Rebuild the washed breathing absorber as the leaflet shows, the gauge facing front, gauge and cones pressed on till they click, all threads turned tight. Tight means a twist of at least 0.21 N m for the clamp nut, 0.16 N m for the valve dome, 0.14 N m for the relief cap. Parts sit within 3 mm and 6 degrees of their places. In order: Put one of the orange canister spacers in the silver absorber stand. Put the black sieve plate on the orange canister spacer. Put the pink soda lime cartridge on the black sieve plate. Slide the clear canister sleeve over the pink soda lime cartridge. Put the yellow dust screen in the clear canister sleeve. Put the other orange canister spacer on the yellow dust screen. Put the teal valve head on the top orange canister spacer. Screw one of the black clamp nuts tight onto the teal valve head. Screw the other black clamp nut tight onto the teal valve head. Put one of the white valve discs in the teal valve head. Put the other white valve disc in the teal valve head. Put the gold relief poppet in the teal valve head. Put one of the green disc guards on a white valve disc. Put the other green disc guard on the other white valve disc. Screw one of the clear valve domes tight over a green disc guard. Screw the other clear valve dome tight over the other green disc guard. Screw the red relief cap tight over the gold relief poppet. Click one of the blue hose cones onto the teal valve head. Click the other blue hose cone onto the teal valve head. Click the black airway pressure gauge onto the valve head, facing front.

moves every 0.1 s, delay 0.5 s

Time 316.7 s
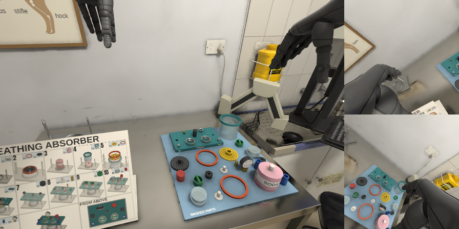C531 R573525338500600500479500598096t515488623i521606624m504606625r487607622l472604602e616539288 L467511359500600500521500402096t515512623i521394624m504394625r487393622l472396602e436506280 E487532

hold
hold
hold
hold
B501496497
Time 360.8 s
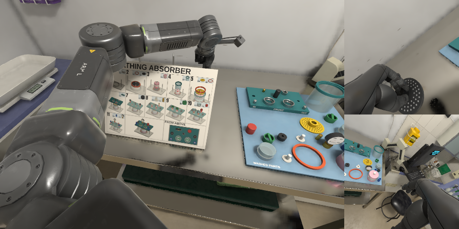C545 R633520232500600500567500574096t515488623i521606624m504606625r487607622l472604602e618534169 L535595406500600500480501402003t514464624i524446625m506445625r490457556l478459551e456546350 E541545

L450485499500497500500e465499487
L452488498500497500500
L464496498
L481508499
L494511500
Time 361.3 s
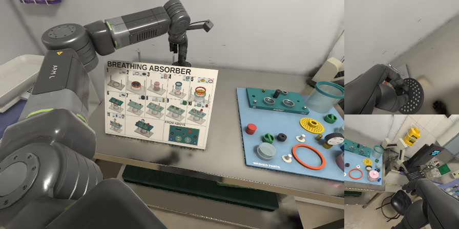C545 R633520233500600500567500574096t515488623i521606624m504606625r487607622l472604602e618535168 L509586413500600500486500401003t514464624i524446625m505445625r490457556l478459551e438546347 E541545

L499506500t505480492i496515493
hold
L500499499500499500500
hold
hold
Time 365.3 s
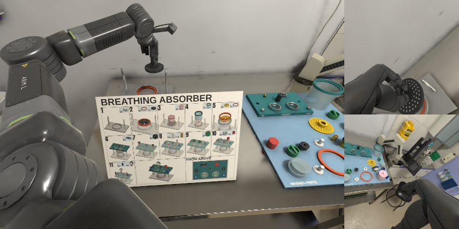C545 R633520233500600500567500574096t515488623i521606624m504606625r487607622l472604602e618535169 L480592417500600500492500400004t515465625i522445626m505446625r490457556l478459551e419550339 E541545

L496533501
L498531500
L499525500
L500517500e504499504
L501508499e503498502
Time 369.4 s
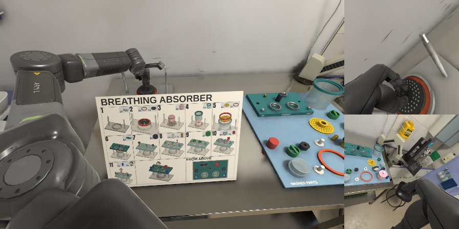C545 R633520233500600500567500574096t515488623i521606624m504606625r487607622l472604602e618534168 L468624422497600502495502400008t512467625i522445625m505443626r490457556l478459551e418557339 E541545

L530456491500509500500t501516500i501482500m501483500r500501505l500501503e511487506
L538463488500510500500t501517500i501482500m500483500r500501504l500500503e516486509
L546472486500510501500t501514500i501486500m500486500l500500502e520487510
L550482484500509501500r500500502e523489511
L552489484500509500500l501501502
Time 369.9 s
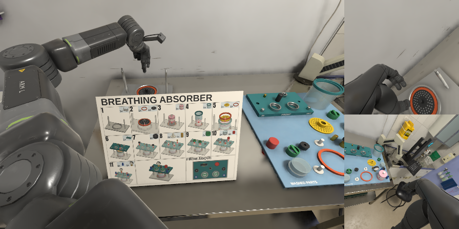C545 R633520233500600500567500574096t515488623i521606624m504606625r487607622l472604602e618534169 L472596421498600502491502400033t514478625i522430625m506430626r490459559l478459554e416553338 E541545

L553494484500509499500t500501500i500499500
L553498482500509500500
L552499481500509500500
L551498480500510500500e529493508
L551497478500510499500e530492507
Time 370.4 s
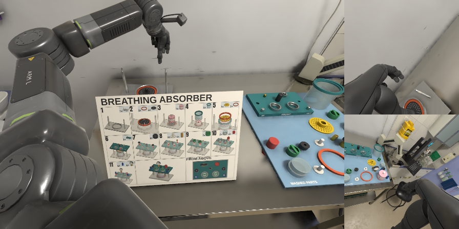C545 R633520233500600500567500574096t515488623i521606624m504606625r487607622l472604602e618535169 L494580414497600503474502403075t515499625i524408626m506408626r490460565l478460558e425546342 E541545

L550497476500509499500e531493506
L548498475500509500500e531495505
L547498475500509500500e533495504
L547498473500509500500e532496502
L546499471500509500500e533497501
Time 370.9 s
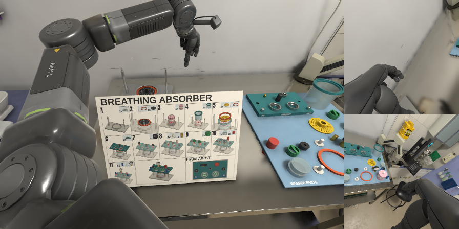C545 R633520233500600500567500574096t515488623i521606624m504606625r487607622l472604602e618534169 L523579404498600503457502410076t515499625i524408626m506408626r490460566l479461559e440543347 E541545

L545498471500509499500e531496499
L545497469500510499500
L544498469500510500500
L544498469500509500500
L544498469500509499500e536496492
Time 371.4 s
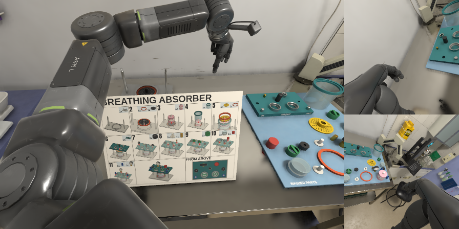C545 R633520233500600500567500574096t515488623i521606624m504606625r487607622l472604602e618534169 L549579390498600504443502418076t515499625i524408626m506408626r490460566l479461559e457540349 E541545

L544498469500509499500
L544497469500509500500
L544498468500510500500
L544498469500510499500
L543500470500509499500e540500480
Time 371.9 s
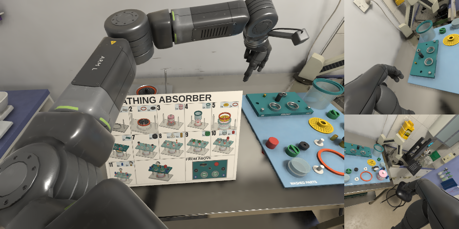C545 R633520232500600500567500574096t515488623i521606624m504606625r487607622l472604602e618534169 L574578373499600503429502429076t515499625i524408626m506408626r490460566l479461559e476539348 E541545

L540502471500508499500
L536507474500508499500
L530515478500507500500
L524523483501505500500
L517531487
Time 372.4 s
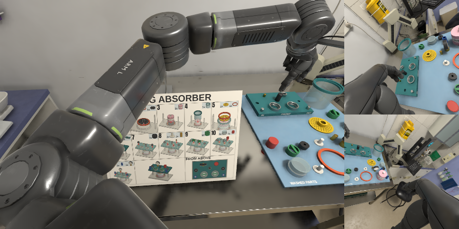C545 R633520232500600500567500574096t515488623i521606624m504606625r487607622l472604602e617534169 L598578356500600503418501443076t515499625i524408626m506408626r490460566l479461559e497539340 E541545

L510535492500500499500
L505537495e506516496
L501531498e505512498
L499522499e501513500
L499509500e501506499
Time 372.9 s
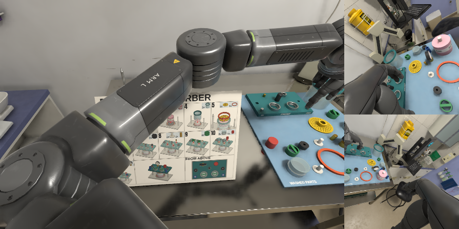C545 R632520233500600500567500574096t515488623i521606624m504606625r487607622l472604602e617534169 L615586344499600504411501453076t515499625i524408626m506408626r490460566l479461559e513543330 E541545

L498503500e502502499
L498499500
hold
hold
hold
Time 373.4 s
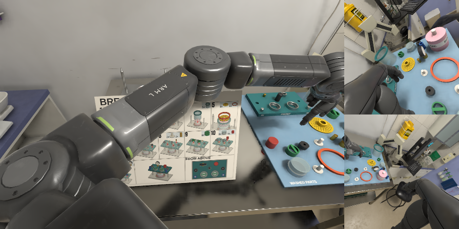C545 R632520233500600500567500574096t515488623i521606624m504606625r487607622l472604602e617534169 L618603342500600503412502453076t515499625i524408626m506408626r490460566l479461559e517551328 E541545

hold
L497498501
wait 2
L498499499
hold
B503499496
B513495486
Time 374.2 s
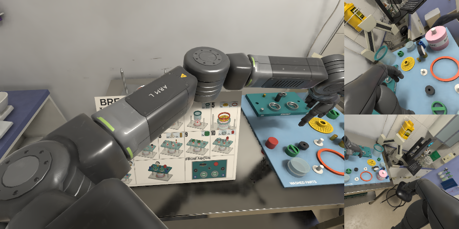C545 R632520233500600500567500574096t515488623i521606624m504606625r487607622l472604602e617534169 L618603342500600504412502453076t515499625i524408626m506408626r490460566l479461559e516552328 E541545

B526489472
B536483460
B544480452
B547478448
B545479450
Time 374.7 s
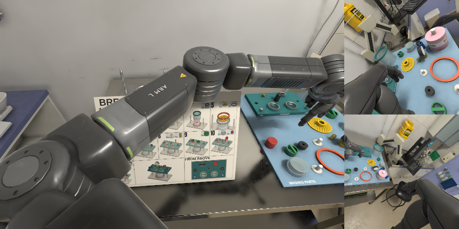C545 R632520233500600500567500574096t515488623i521606624m504606625r487607622l472604602e618534170 L618603342500600504412502453076t515499625i524408626m506408626r490460566l479461559e516552329 E541545

B540482456
B530487467
B517492480
hold
hold
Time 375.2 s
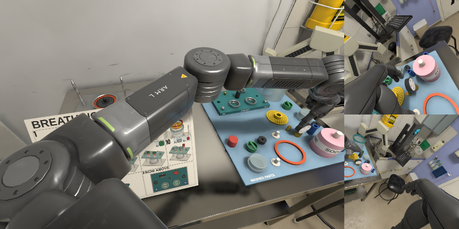C545 R633521233500600500567500574096t515488623i521606624m504606625r487607622l472604602e615534169 L618604341500600503412501453076t515499625i524408626m506408626r490460566l479461559e511552326 E541545

hold
hold
hold
hold
hold
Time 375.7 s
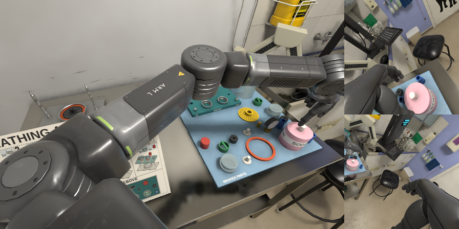C545 R631520232500600500567500574096t515488623i521606624m504606625r487607622l472604602e615534168 L616603341500600504412502453076t515499625i524408626m506408626r490460566l479461559e514551329 E541545

hold
hold
hold
L500504500499499500500t500503500i500497500m500497500
L502510499498498500500t500508500i500491500m500491500
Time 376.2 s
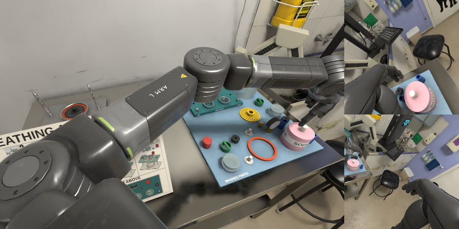C545 R633521233500600500567500574096t515488623i521606624m504606625r487607622l472604602e617534169 L618603342500600503412501453076t515499625i524408626m506408626r490460566l479461559e516552328 E541545

L502519499498497500500t500513498i500488499m500487499
L501523500498497500500i500490498
L499521499i500495499
L498514499m500498500
L498507500500500499500
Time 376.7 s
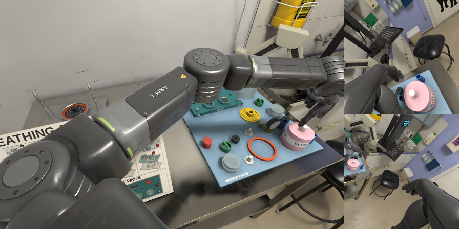C545 R632520233500600500567500574096t515488623i521606624m504606625r487607622l472604602e617534169 L618604342500600503412501452080t515501625i524406626m506406626r490460566l479461559e517552328 E541545

hold
hold
hold
hold
hold
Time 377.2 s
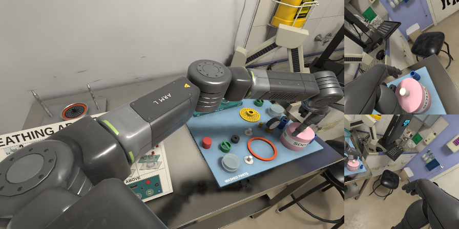C545 R632520233500600500567500574096t515488623i521606624m504606625r487607622l472604602e617534169 L619615341500600500414500450096t515512623i524394624m506394625r490460566l479461559e518558326 E541545

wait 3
L498506500t500492501i500506501m500503500
L499513500t500490501i500508501m500506500
L499516500t500491501i500507501
L499512500t500493500i500506500m500506500
L498507500500501500500t500493500i500505500m500506500
L498502500t500493500i500505500m500506500
L498499500500500500500t500498500i499500500m500506500
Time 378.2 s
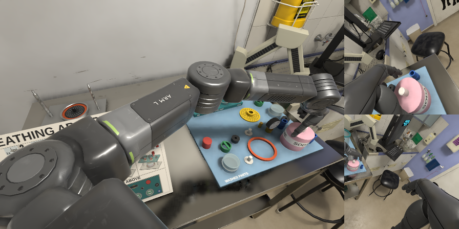C545 R632520233500600500567500574096t515488623i521606624m504606625r487607622l472604602e617534169 L619617342500600500414500449096t515508624i524398625m506395625r490460566l479461559e518559327 E541545

Lm500505500
Lt500487501i499507501r500500499
Lt501474499i500513501m500510500r500500497l500500498
Lt501465497i500517501m500514499
Lr500500497l501500497
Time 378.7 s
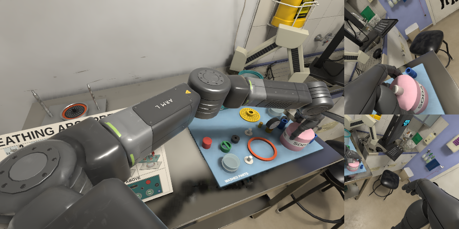C545 R632520233500600500567500574096t515488623i521606624m504606625r487607622l472604602e617534169 L619622342500600500413500450079t515499624i524405625m506404625r490460566l479461559e519563326 E541545

Lm500515499r500500497
Li498517500m500516499l501499498
L499497500r499500497l500500498
L498488500
L498476500t503468497r500500497l500500498e499484501
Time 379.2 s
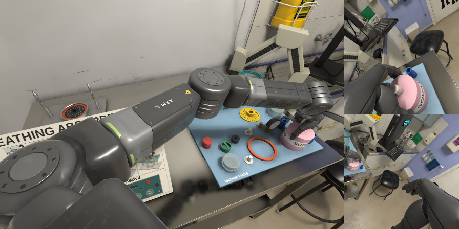C545 R632520233500600500567500574096t515488623i521606624m504606625r487607622l472604602e617534169 L619622342500600500413500450076t515497624i524406625m506405625r491460563l479461557e519563326 E541545

L496460502
L492449504
L485447508500499500500r500499498l500499498
L477450514500497500500
L469457521500496500500
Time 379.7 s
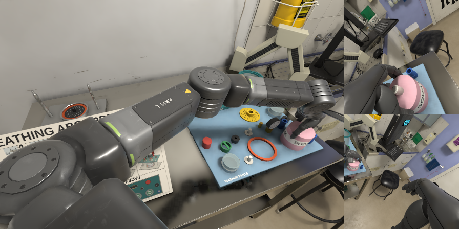C545 R632520233500600500567500574096t515488623i521606624m504606625r487607622l472604602e617534169 L619619342500600500413499450076t515497624i524406625m506405625r490460559l479461554e518562325 E541545

L463465525499495500500t501467496m500515499r499498499l500499499e469479519
L458474528499495500500
L456481530500495500500
L455484531500495500500
L455486530500495500500e461493515
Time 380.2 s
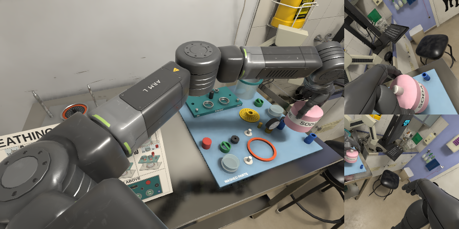C545 R632521233500600500567500574096t515488623i521606624m504606625r487607622l472604602e617535169 L612595347500600500415500448076t516497624i524406625m506406625r491459557l479459551e512550331 E541545

L455487530500495500500e462492512
L455487530500495500500
L454486530500495501500
L453486529500495501500
L452487526500495500500
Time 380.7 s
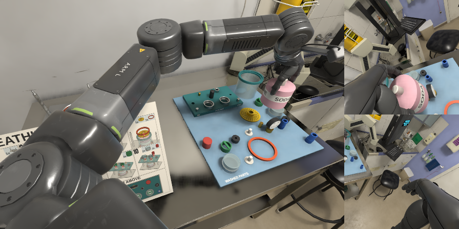C545 R632520232500600500567500574096t515488623i521606624m504606625r487607622l472604602e617534169 L590584363500600500420500440076t516497624i524406625m506405625r490458556l478459551e493542342 E541545

L450486522500495500500e461497503
L448486518500495500500e460497501
L447487514500495500500e459500499
L446488510500495500500e457500496
L446488508500495500500
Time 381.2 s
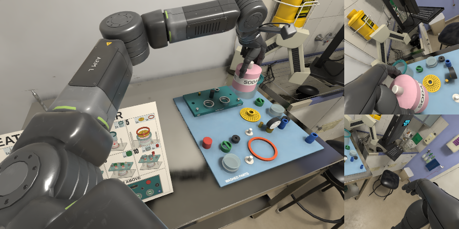C545 R633520232500600500567500574096t515488623i521606624m504606625r487607622l472604602e617534169 L566577379500600500426500432076t515497624i524406625m506405625r490458556l478459551e473540348 E541545

L449491506499495500500
L455495504499496500500
L470504502500498501500
L487511501500499501500
L497509500
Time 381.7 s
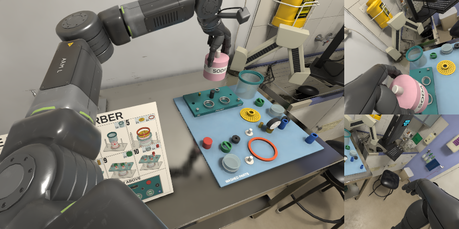C545 R633520232500600500567500574096t515488623i521606624m504606625r487607622l472604602e618535168 L538572388500600500433501426076t515497624i524406625m506405625r490458556l478459551e450540348 E541545

hold
hold
hold
hold
hold
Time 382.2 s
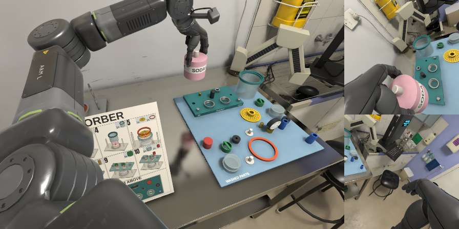C545 R633520233500600500567500574096t515488623i521606624m504606625r487607622l472604602e618534169 L522574390500600500437500422076t515496624i524406625m506405625r490458556l478459551e435543346 E541545

L500498498
L501498498
hold
hold
hold
B496500500
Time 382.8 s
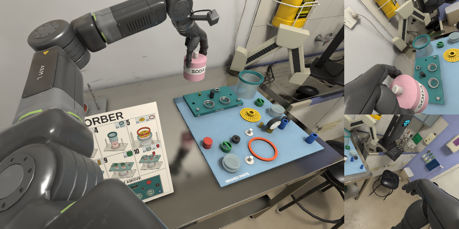C545 R633520233500600500567500574096t515488623i521606624m504606625r487607622l472604602e618534169 L522574390500600500437499422076t515496624i524406625m506405625r490458556l478459551e434544346 E541545

B485501501
B470502501
B458503501
B453504501
B457504502
B468503501
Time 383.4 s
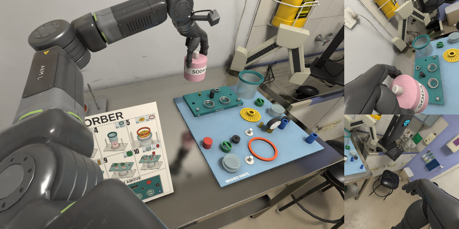C545 R633520233500600500567500574096t515488623i521606624m504606625r487607622l472604602e617534168 L523574390500600499437499422076t515496624i524406625m506405625r490458556l478459551e434544345 E541545

B484501501
hold
hold
hold
hold
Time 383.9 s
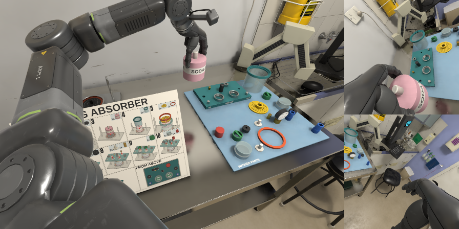C544 R632519232501600501567499574096t515488623i521606624m504606625r487607622l472604602e619535169 L522573390500600500437500422076t515496624i524406625m506405625r490458556l478459551e435544347 E541545

hold
hold
hold
hold
hold
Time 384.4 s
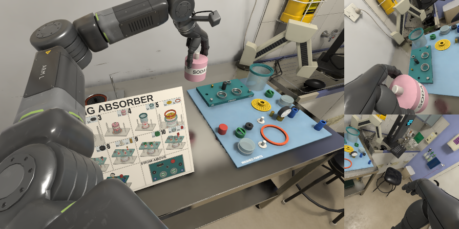C545 R633521233499600499567501574096t515488623i521606624m504606625r487607622l472604602e616534167 L523575390499600499437499422076t515496624i524406625m506405625r490458556l478459551e433544344 E541545

hold
L496488498
L488480496
L472484493500498500500
L456495490500496500500
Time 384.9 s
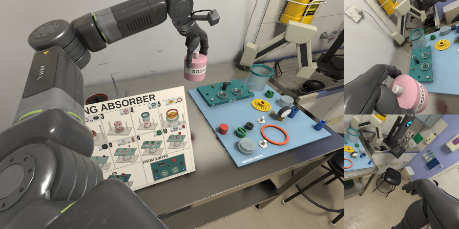C545 R633520233500600500567500574096t515488623i521606624m504606625r487607622l472604602e618534169 L523574390500600500437500422076t515496624i524406625m506405625r490458556l478459551e435544346 E541545

L447501489500495500500t502468497i498517501r500499500
L444504489500495500500
L445504492500495500500
L445505494500495500500
L446504496500495500500
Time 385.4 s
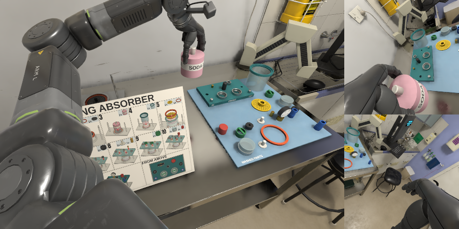C545 R633520232500600500567500574096t515488623i521606624m504606625r487607622l472604602e618534168 L517570389499600500438499422076t515496624i524406625m506405625r490458556l478459551e430543344 E541545

L446504498499495500500
L446504501499495500500
L446505504500495501500
L446505507500495501500e482514475
L446505510500495500500e486515479
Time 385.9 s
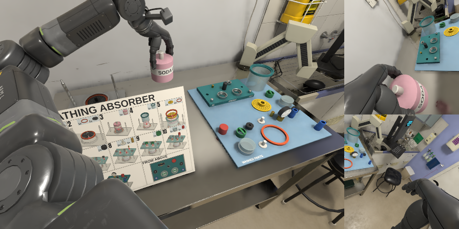C545 R633520233500600500567500574096t515488623i521606624m504606625r487607622l472604602e618534169 L488572385500600500446500416076t516497624i524406625m506405625r490457556l478459551e409551332 E541545

L448504512500495500500
L448504514500495501500
L450504515500495501500
L450505516500495500500
L452509516500495500500
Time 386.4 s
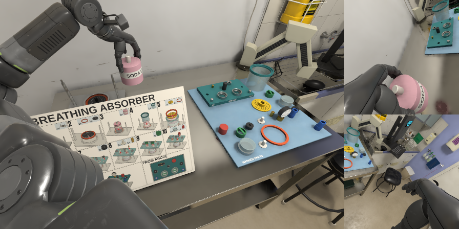C545 R633520233500600500567500574096t515488623i521606624m504606625r487607622l472604602e618534169 L459576387500600500454500411076t516497624i524406625m506405625r490457556l478459551e395559318 E541545

L456513515500495501500e498505495
L463519512501496501500e498505496
L470524510501496501500e497505493
L478529507e497505492
L485533505
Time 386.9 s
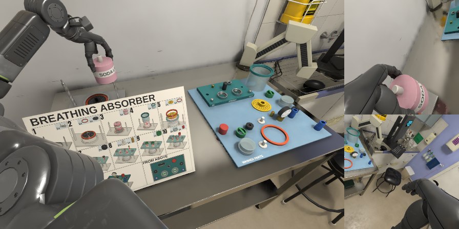C545 R633520233500600500567500574096t515488623i521606624m504606625r487607622l472604602e619535169 L430579395500600499462499407076t516497624i524406625m506405625r490457556l478459551e390563310 E541545

L491537503
L496537501500500500500
L499530500
L501520500
L501509500
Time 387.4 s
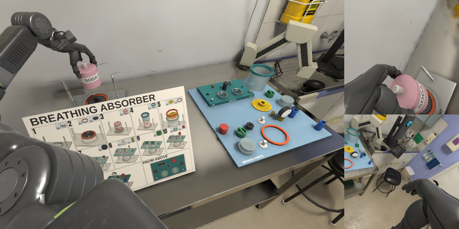C545 R633520232500600500567500574096t515488623i521606624m504606625r487607622l472604602e619534169 L411592402500600499469499405076t516497624i524406625m506405625r490457556l478459551e389565307 E541545

hold
hold
hold
hold
L502498500
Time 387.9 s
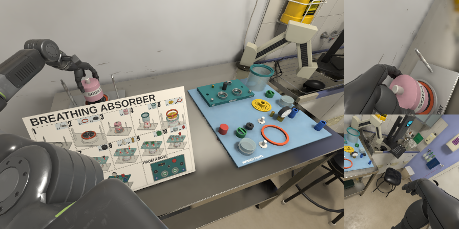C545 R633520232500600500567500574096t515488623i521606624m504606625r487607622l472604602e619535169 L408610403500600499469499405076t516497625i524406625m506405625r490457556l478459551e388567304 E541545

L503498500
hold
Lt501468496m501515499
L502497500
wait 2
L501499502
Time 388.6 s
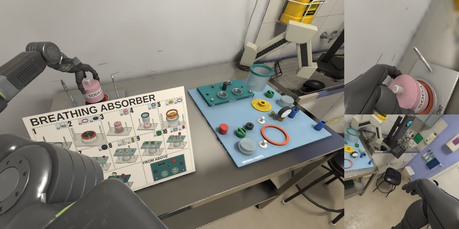C545 R633520232500600500567500574096t515488623i521606624m504606625r487607622l472604602e619535169 L408611403500600499469499405076t516497625i524406625m506405625r490457556l478459551e388567304 E541545

L500501503
L500501504500500501500
L500501504
L501502502
L501503500
L502503499e500503498
